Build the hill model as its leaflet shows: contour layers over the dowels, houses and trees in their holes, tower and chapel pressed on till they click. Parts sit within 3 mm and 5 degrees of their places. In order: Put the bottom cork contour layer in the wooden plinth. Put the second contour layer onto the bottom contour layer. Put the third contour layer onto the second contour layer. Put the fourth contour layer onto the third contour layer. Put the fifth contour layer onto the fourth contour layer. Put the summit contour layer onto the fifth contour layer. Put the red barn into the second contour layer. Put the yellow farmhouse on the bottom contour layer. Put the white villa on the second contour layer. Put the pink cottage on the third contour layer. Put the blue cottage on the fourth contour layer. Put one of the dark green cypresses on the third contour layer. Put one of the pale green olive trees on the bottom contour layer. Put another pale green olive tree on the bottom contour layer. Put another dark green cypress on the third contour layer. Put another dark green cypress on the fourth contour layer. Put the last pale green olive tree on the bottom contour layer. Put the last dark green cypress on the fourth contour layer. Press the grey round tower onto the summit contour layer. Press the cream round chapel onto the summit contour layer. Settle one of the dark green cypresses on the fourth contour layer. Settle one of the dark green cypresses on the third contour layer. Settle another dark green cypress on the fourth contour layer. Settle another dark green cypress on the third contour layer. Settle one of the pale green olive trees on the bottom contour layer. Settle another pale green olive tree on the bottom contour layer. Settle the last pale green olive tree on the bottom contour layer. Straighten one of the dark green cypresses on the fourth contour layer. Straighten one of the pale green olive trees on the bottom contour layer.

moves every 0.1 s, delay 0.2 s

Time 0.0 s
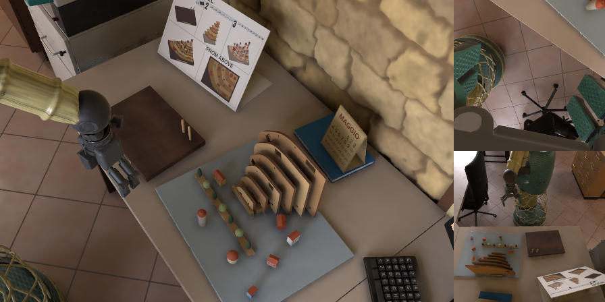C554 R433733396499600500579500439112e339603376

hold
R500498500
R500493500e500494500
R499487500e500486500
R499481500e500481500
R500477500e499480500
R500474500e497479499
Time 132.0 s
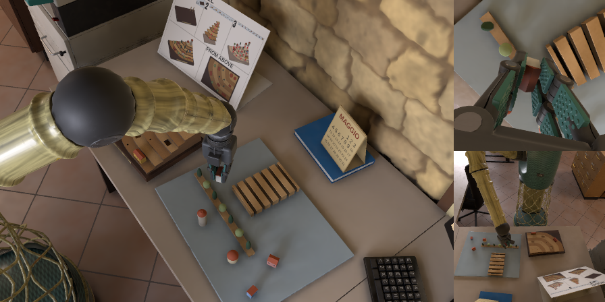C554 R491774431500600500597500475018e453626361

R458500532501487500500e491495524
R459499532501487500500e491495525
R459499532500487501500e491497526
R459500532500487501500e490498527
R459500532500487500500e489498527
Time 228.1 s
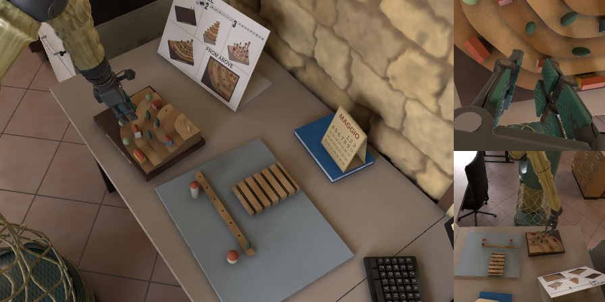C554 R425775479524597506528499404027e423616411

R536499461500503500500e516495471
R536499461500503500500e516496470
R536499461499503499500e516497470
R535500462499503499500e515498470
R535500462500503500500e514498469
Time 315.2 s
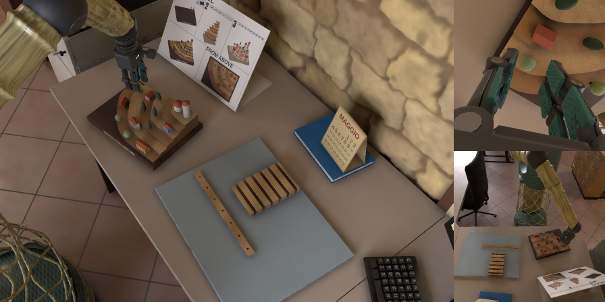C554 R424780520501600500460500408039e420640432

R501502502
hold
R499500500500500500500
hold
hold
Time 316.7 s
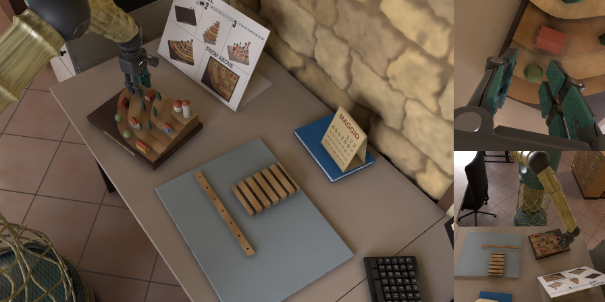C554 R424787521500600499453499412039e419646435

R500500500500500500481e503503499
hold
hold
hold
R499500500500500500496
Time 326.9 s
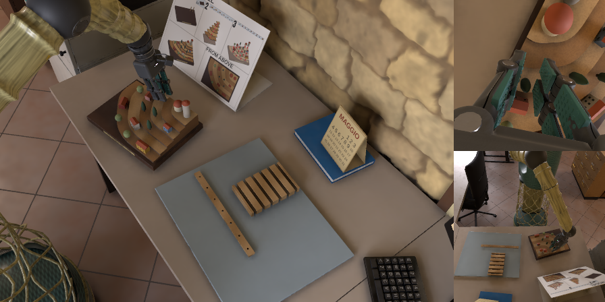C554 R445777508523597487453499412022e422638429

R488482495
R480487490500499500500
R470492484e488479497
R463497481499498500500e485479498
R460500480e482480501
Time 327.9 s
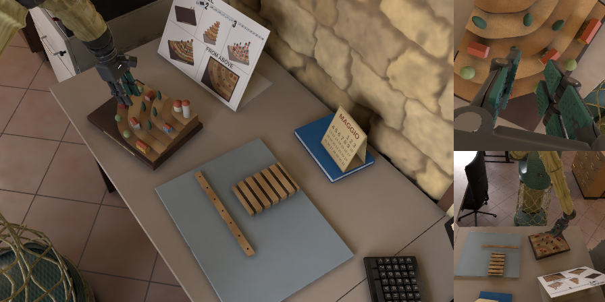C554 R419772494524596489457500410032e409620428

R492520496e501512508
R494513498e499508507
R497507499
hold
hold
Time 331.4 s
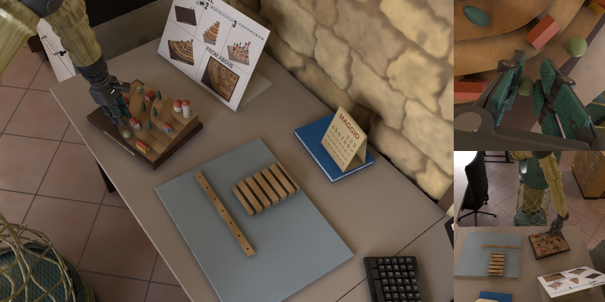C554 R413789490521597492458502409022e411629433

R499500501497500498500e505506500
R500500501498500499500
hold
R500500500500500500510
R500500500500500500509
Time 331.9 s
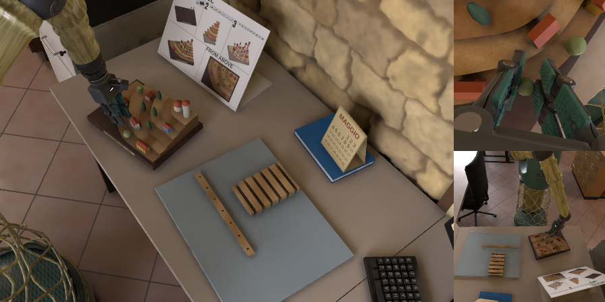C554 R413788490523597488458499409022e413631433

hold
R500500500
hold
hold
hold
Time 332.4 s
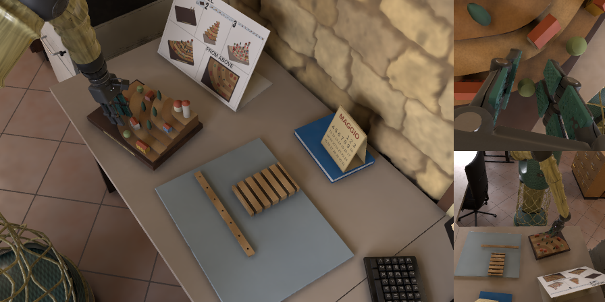C554 R413789490523597488458499409032e413631433

hold
R499500499502500496500e494497503
R498500499504500492500e490496505
R497499499505499491500e489496506
R497499499504500492500e491497505
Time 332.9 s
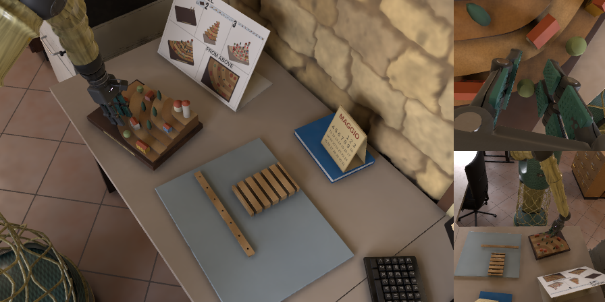C554 R413789490528595491458504409031e411631434

R498500500503500495500
Re497500502
hold
R500499500500500500469
hold
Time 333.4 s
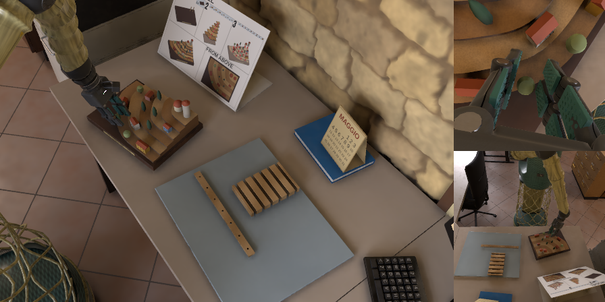C554 R412789490536593496459512410031e408630436

R500500500
hold
hold
R500501500499500502500e512506494
R501501500498500504500e523511489
R501501501498500505500e527513486
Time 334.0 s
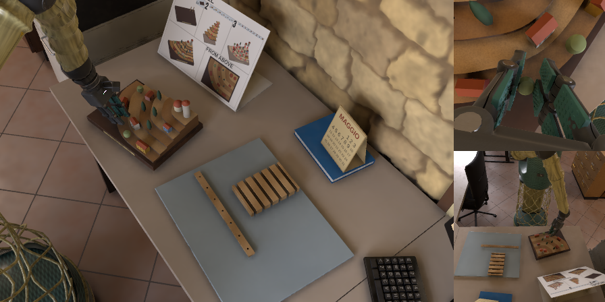C554 R412788490535593495459511409021e410630435

R502501500498500504500e525513487
R501501500498500504500
R502501501497500505500
R502501501497500504500
R502501501498500504500
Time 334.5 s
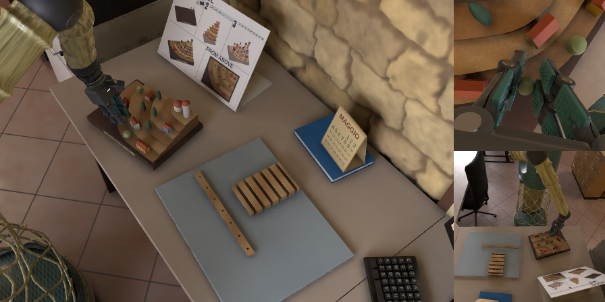C554 R413788490527596490458502409021e422636428

R501501500
hold
hold
hold
R500500500
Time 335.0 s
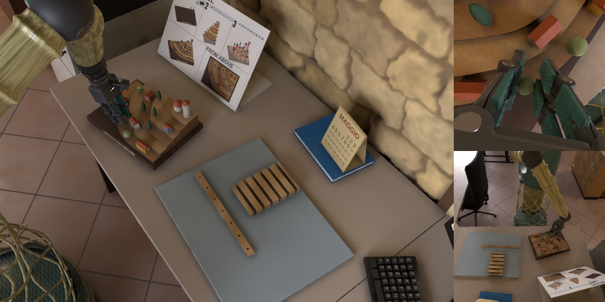C554 R413789490523597489458499409021e424638427

hold
R500500500500500500510
hold
hold
hold
hold
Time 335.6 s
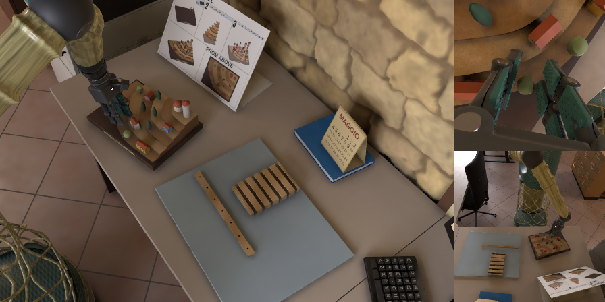C554 R413789490523597489458499409032e425638427

hold
hold
R500496500
R500492500
R499487500e501492494
R499482500e502489491
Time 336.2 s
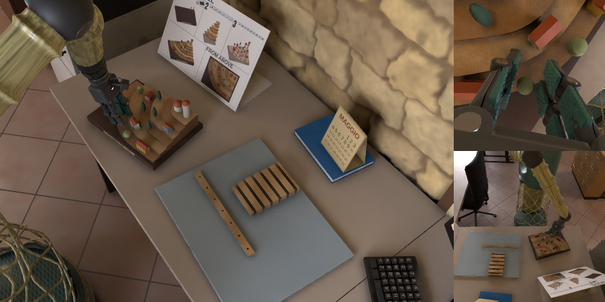C554 R413787490523597489458499409032e424637426

R500475500e501485489
R500469500e499480487
R498464498e498477484
R495462496e498475482
R489466491e496475483
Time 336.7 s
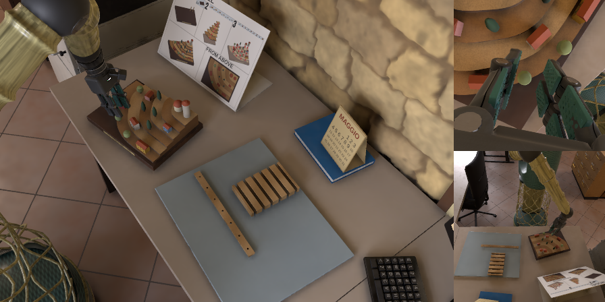C554 R413774490523597489458500409032e424627419

R482472485e493476486
R475480478e490477488
R469487473e488478491
R465491470e486479493
R464492469e485480495
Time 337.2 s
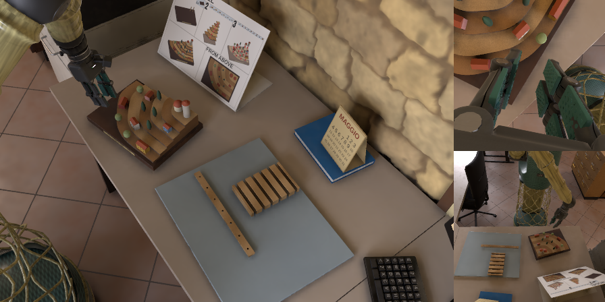C554 R402758480524597489458500409032e420613412

R466494471e486483496
R470495474e488486497
R477496480e491490497
R484497486e494494498
R492499493
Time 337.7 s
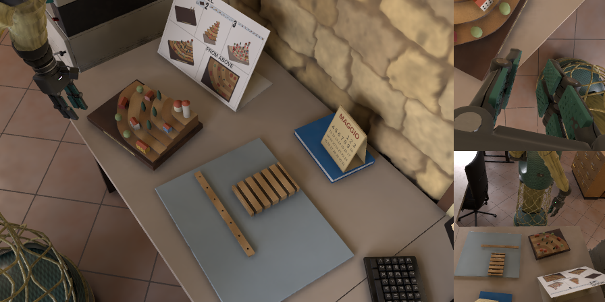C554 R386755466524596489458500409032e412604409

hold
hold
hold
hold
hold
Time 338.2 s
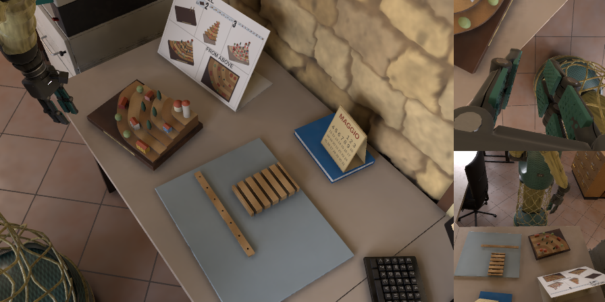C554 R383754463523597489458499409032e411603409

hold
hold
hold
hold
hold
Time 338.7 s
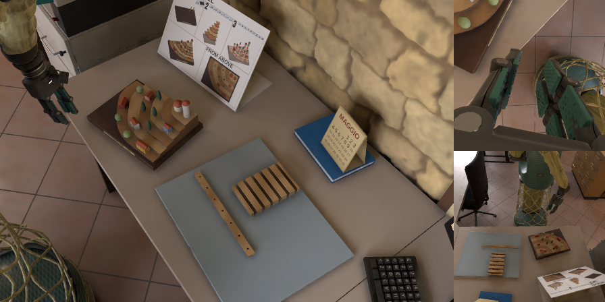C554 R383754463523597489458499409032e411603409

hold
hold
hold
hold
hold
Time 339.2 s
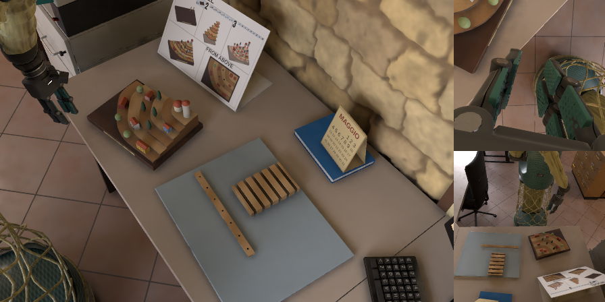C554 R383754463523597489458499409032e411603409

done
